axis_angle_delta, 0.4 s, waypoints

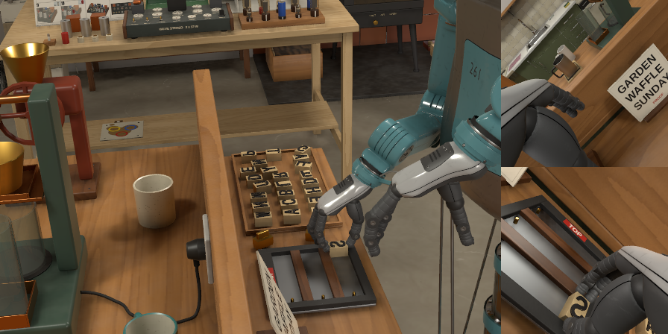R 352 -104 34, 0 0 -100, 98 -18 0, 31, tips 15 23 124, 21 69 125, 4 70 125. L 415 341 312, 0 0 -100, -97 26 0, 96, tips 15 12 123, 21 -106 124, 4 -106 125. Base. Camera 834 1122 853, -23 -87 -44, -96 28 -5

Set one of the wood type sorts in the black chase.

right position: 0.0 0.0 0.0; rotation: -0.83 0.14 -0.54 0.1; gripper: 3.0; thumb: 0.0 -0.1 0.0; index: 0.0 0.1 0.0; middle: 0.0 0.1 0.0
left position: 0.0 0.0 0.0
base: 0.0 0.0 0.0
